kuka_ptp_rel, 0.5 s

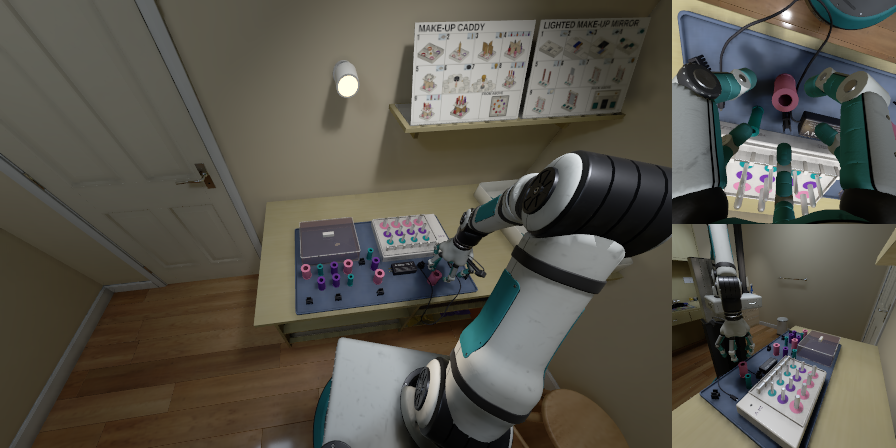R joints 17 26 119 0 36 -85, 496 -134 135, -1 0 -100, 38 93 0, 77, tips 0 -54 147, 42 -14 147, 25 35 147, -25 35 147, -42 -14 147. Torso joints 745. Base. Camera 19 198 868, 64 10 -76, 16 -99 0

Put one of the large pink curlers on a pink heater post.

PTP_REL {A1 0.03, A2 1.66, A3 0.17, A4 0.15, A5 -2.01, A6 8.16}
GRIP(53.0)
SET_thumb({thumb_x 0.0, thumb_y 12.5, thumb_z -1.9})
SET_index({index_x -10.1, index_y 3.4, index_z -3.0})
SET_middle({middle_x -6.5, middle_y -8.1, middle_z -3.0})
SET_ring({ring_x 6.5, ring_y -8.1, ring_z -3.0})
SET_little({little_x 10.3, little_y 2.6, little_z -3.0})
